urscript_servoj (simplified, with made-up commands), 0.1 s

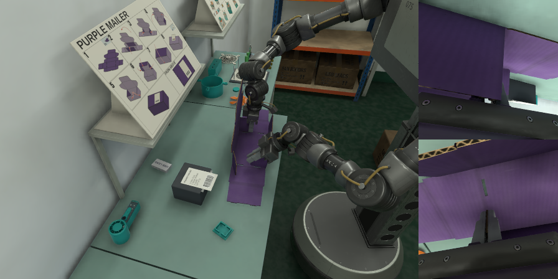R joints 61 20 -86 71 -73 -26 145, 539 -178 23, 6 -1 -100, 16 99 0, 2. L joints 35 16 -78 90 12 -65 -120, 562 32 53, 70 -12 -70, 17 99 0, 11. Torso joints 858. Base. Camera 670 771 841, 5 -73 -68, -100 -2 -5
right: servoj([1.0659, 0.3473, -1.4948, 1.2343, -1.2656, -0.4573, 2.5332])
right: rq_move(250)
left: servoj([0.6104, 0.2776, -1.3547, 1.5739, 0.2008, -1.1405, -2.0897])
left: rq_move(230)
set_torso([0.858])
set_base([0.000, 0.000, 0.0000])

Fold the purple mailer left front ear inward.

right: servoj([1.0512, 0.3277, -1.5056, 1.1752, -1.2403, -0.4323, 2.4890])
right: rq_move(247)
left: servoj([0.6395, 0.3499, -1.4901, 1.6892, 0.4304, -1.0771, -2.0871])
left: rq_move(163)
set_base([0.000, 0.000, 0.0001])
